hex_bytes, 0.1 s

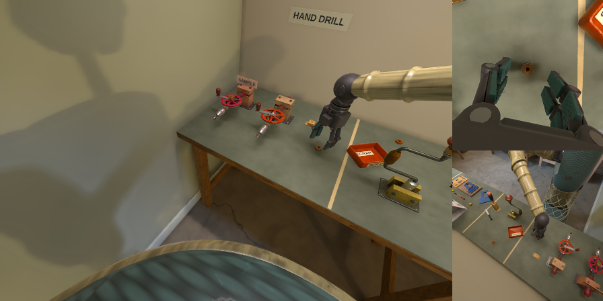R 398 545 571, 0 100 -1, 44 -1 -90, 64. Base. Camera 1389, 0 73 68, 100 0 0

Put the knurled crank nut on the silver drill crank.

8157FA88681980B7FEA06800800800
